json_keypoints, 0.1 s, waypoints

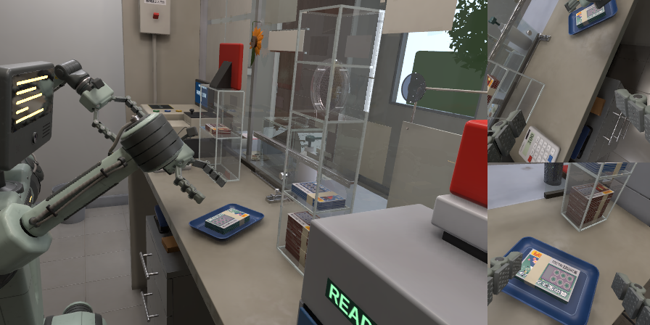R 545 -64 99, 59 -58 -56, -70 -71 0, 116. L 380 258 198, 67 -33 -67, -70 -59 -41, 116. Camera 257 -877 445, 39 87 -29, 92 -39 6
{"right": {"points": [473.8, 6.1, 165.7, 592.3, -15.4, 98.4, 496.9, -112.3, 98.8]}, "left": {"points": [300.2, 296.8, 278.8, 332.8, 217.6, 170.7, 427.6, 297.9, 226.0]}}

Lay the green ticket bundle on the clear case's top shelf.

{"right": {"points": [496.7, 43.4, 145.7, 610.7, 4.7, 78.4, 502.1, -77.1, 78.8]}, "left": {"points": [300.3, 297.2, 278.5, 332.8, 217.7, 170.6, 427.7, 298.0, 225.7]}}
